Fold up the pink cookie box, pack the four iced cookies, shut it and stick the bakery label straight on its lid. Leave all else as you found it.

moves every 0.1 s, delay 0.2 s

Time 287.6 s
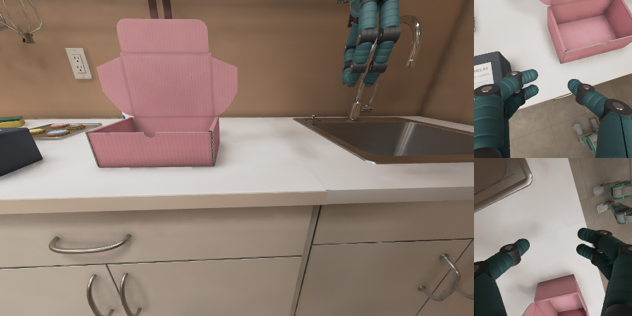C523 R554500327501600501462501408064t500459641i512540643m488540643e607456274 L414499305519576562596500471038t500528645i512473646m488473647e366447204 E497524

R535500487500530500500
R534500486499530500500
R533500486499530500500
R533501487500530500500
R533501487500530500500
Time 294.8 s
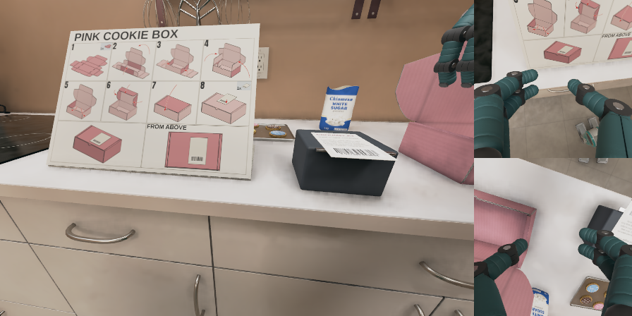C523 R586500315500600500402500479066t500458642i512541643m488541643e625447253 L414499305519576562596500471038t500528645i512473646m488473647e366447204 E497524

B501507502
B501505501
hold
B504502502
B514505508
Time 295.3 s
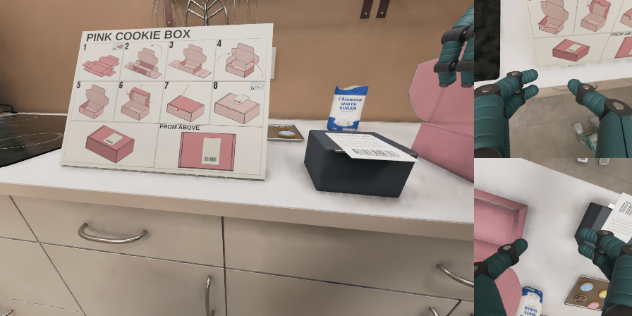C523 R586500315500600500402500479066t500458642i512541643m488541643e626447253 L414498305519576562596500471038t500528645i512473646m488473647e366447204 E497524

B527511516
B540516523
B550520528
B555522531
B556522532
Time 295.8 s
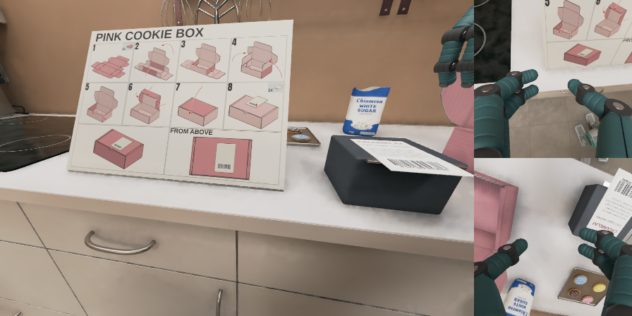C523 R586500315500600500402500479066t500458642i512541643m488541643e624447257 L414498305518576562596500472038t500528645i512473646m488473647e365447206 E497524

B553521531
B546518527
B535514521
B523509513
R502499496501500500500
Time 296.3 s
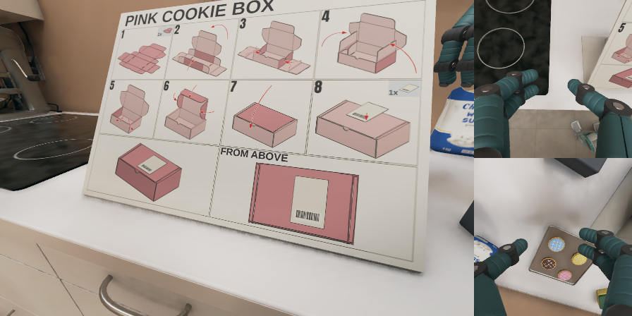C523 R586500315500600499402500479066t500458642i512541643m488541643e625447254 L414499305519576562596500471038t500528645i512473646m488473647e366447204 E497524

hold
hold
hold
hold
hold
